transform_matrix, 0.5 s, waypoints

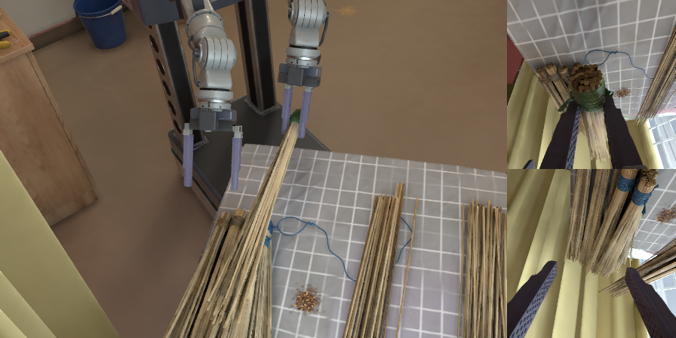R 722 -430 219, 50 -45 -74, 67 74 0, 80. L 680 -213 197, 35 -42 -84, 77 64 0, 25. Camera 1368 -644 951, -62 29 -73, 52 85 -10
right matrix: -0.552 0.669 0.497 0.722 0.498 0.743 -0.447 -0.430 -0.669 0.001 -0.743 0.219; gripper: 0.080
left matrix: -0.536 0.770 0.347 0.680 0.643 0.638 -0.424 -0.213 -0.548 -0.004 -0.837 0.197; gripper: 0.025

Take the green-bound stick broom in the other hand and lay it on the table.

right matrix: -0.416 0.754 0.509 0.799 0.473 0.657 -0.587 -0.342 -0.777 -0.003 -0.630 0.245
left matrix: -0.535 0.768 0.352 0.692 0.639 0.640 -0.427 -0.117 -0.553 -0.003 -0.833 0.198; gripper: 0.000
